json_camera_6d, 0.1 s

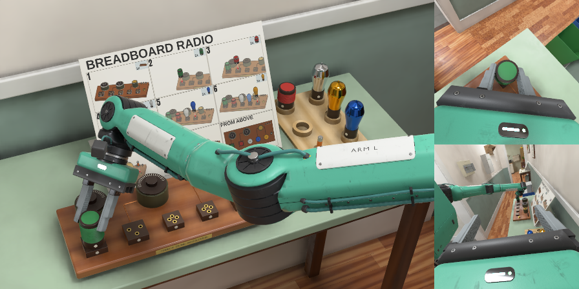R 585 -398 1376, -85 40 -35, -52 -51 69, 110. L -240 145 1288, -31 95 2, -90 -30 31, 41. Camera 1082, 1 -74 -67
{"right": {"position": [0.585, -0.398, 1.376], "rotation": [-0.096, -0.764, -0.638, -0.522, -0.507, 0.686], "gripper": 0.110}, "left": {"position": [-0.240, 0.145, 1.288], "rotation": [-0.303, -0.073, -0.950, -0.902, -0.300, 0.311], "gripper": 0.041}}

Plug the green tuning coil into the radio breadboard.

{"right": {"position": [0.585, -0.398, 1.375], "rotation": [-0.095, -0.764, -0.638, -0.522, -0.507, 0.685], "gripper": 0.110}, "left": {"position": [-0.240, 0.147, 1.290], "rotation": [-0.305, -0.073, -0.950, -0.902, -0.298, 0.313], "gripper": 0.029}}
